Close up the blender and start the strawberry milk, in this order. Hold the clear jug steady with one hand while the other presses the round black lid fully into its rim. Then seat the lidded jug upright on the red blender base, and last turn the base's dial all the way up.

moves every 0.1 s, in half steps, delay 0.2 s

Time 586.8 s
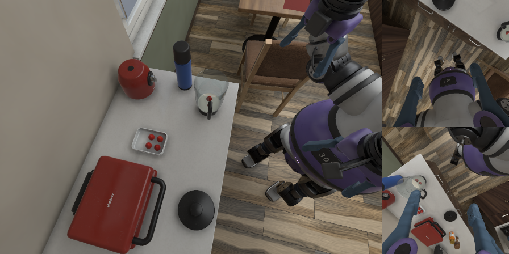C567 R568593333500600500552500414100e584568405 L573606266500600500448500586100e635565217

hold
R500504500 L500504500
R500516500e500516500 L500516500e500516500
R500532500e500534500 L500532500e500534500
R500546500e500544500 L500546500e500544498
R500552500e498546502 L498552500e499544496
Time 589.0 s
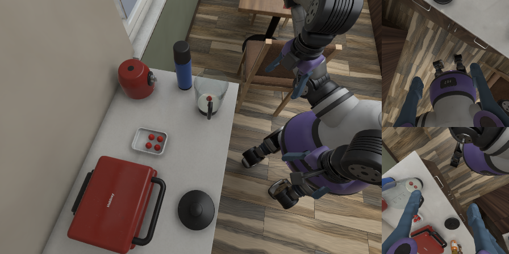C567 R566618333500600500550500413090e584593405 L572633266498600500449499586096e635590217

R414524520503524493500 L431552476496516523500e487520484
R408526521505524493500 L426556475497516527500e487522482
R409530515506524491500 L422556474497516527500e484526481
R410536506506522489500 L422556472497516527500
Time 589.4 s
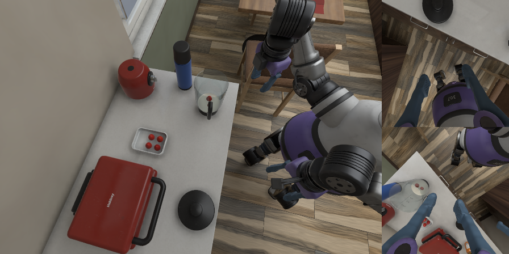C567 R550623337506600501536499407039e579596405 L559642261483599499458494591070e632594214

R410544498507518484500 L422558472495516527500
R413548493509516480500 L422558474493516528500
R417548489509516480500 L422556474493516528500
R419550488509516480500 L422556474493514528500
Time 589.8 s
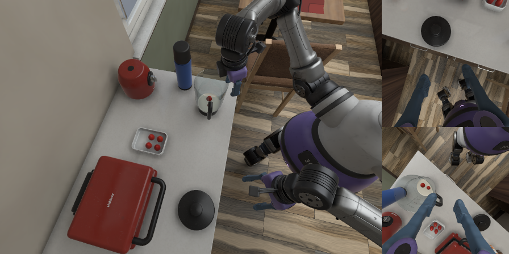C567 R530631338518598505521501402039e570597398 L541655255464593499472490595070e627601210

R431556488511516480500 L422556474493514528500e477532496
R446564485511516480500 L422556474491514528500
R465572484514518479500 L422556474489514528500
R481578485516518479500 L424554473489512526500
